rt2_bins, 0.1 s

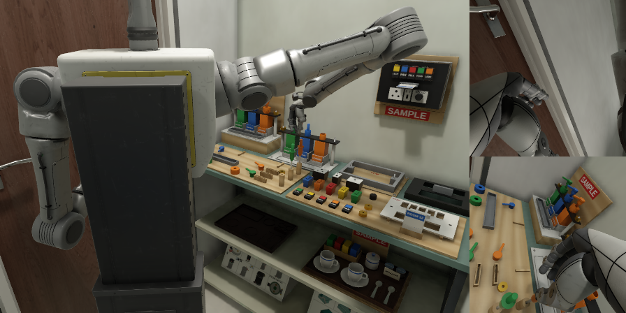R 492 -475 216, 1 -1 -100, 97 23 1, 21, tips 15 32 135, 26 70 136, 7 69 136, -11 43 71. L 204 317 441, -28 33 90, 0 -94 35, 104, tips 9 10 133, 25 -112 135, 6 -113 135, -11 -113 131. Base. Camera -701 -161 612, 92 -5 -39, -6 -100 0

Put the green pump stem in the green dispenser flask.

0 122 131 123 128 127 132 203 128 128 128 128 128 128 128 128 128 128 128 128 128 128 128 128 128 128 0 128 128 128 128 128 128 128 128 128 128 128 128 128 128 128
